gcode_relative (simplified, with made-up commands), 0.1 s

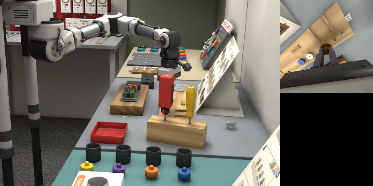R 709 31 941, 1 1 -100, -42 -91 -1, 16. Base. Camera 719 -1506 1405, -8 96 -28, 100 9 2

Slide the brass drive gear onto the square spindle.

G91 G1 X-16.0 Y7.7 Z6.2 A0.0 B-0.1 C-0.9 S0.0
